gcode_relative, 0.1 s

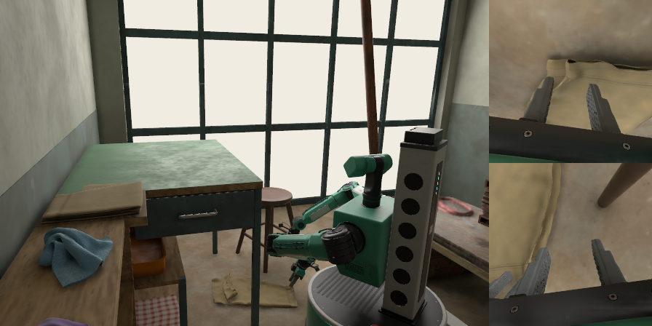R 631 -229 164, 27 40 -87, 64 -75 -15, 50. L 508 -140 59, 39 19 -90, -56 83 -6, 40. Base. Camera -441 1444 1225, 62 -75 -25, -77 -64 1

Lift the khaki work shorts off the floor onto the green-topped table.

T2 G91 G1 X0.6 Y2.2 Z-7.1 A0.2 B-0.1 C0.0 S39.9
